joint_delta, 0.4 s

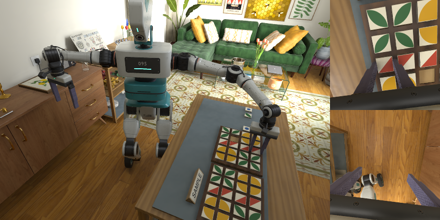R joints 126 81 -106 116 -76 105 -119, 350 -390 241, 0 0 -100, -42 -91 0, 128. L joints 85 70 -101 49 -80 76 -42, 439 654 39, 0 0 -100, -35 -94 0, 44. Torso joints 277. Base. Camera 1221 170 818, -82 -3 -57, -5 100 2

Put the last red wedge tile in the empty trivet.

L500500500500500500500515 B500500500
